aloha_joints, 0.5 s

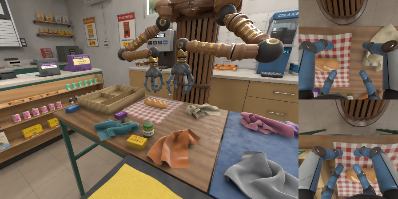R joints 64 58 -120 139 48 -97 36, 373 -157 79, 0 0 -100, 71 71 0, 50, tips 0 -35 179, 34 0 179, 0 35 179, -34 0 179. L joints 45 62 -108 135 58 -98 48, 403 72 123, 0 0 -100, -71 71 0, 114, tips 0 67 179, 67 0 179, 0 -67 179, -67 0 179. Torso joints 435. Base. Camera 1256 401 391, -77 -53 -36, -56 83 -2
[0.784, 1.077, -1.887, 2.360, 1.004, -1.711, 0.830, 0.59, 0.000, 0.067, 0.179, 0.067, 0.000, 0.179, 0.000, -0.067, 0.179, -0.067, 0.000, 0.179, 1.125, 1.021, -2.094, 2.432, 0.833, -1.690, 0.627, 0.26, 0.000, -0.035, 0.179, 0.034, 0.000, 0.179, 0.000, 0.035, 0.179, -0.034, 0.000, 0.179, 0.435, 0.000, 0.000, 0.000]

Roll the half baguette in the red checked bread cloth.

[0.762, 1.059, -1.902, 2.352, 0.981, -1.711, 0.848, 0.46, 0.000, 0.053, 0.177, 0.049, 0.000, 0.177, 0.000, -0.049, 0.177, -0.049, 0.000, 0.177, 1.125, 1.021, -2.094, 2.432, 0.833, -1.690, 0.627, 0.26, 0.000, -0.035, 0.179, 0.035, 0.000, 0.179, 0.000, 0.035, 0.179, -0.035, 0.000, 0.179, 0.435, 0.000, 0.000, 0.000]
